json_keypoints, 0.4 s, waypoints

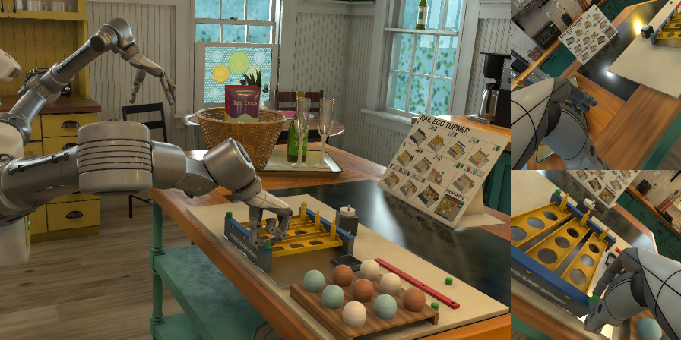R 598 -350 79, 0 0 -100, 100 0 0, 1, tips 18 39 122, 19 63 123, 7 49 68, -11 46 60. L 543 359 296, 0 0 -100, -94 34 0, 104, tips 9 10 133, 25 -112 135, 6 -113 135, -11 -113 131. Base. Camera 55 -1334 561, 44 86 -27, 89 -44 4
{"right": {"points": [598.3, -349.9, 198.7, 587.8, -350.3, 78.7, 608.7, -350.2, 78.7], "thumb": [17.8, 38.7, 121.7], "index": [19.1, 62.8, 123.1], "middle": [7.0, 48.8, 67.6], "ring": [-10.7, 46.2, 60.4]}, "left": {"points": [543.0, 359.8, 415.8, 484.7, 380.3, 295.8, 601.1, 338.6, 295.9], "thumb": [8.8, 10.0, 133.1], "index": [24.9, -112.4, 134.9], "middle": [6.5, -112.6, 135.3], "ring": [-11.3, -113.2, 131.3]}, "base": [0.0, 0.0, 0.000]}

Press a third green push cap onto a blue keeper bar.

{"right": {"points": [597.8, -349.3, 193.2, 587.8, -349.7, 73.2, 608.0, -349.6, 73.2], "thumb": [21.7, 66.7, 106.8], "index": [24.2, 37.7, 107.9], "middle": [7.0, 48.0, 68.2], "ring": [-10.6, 45.5, 60.9]}, "left": {"points": [543.0, 359.9, 415.9, 484.5, 380.4, 295.9, 601.0, 338.6, 295.8]}}
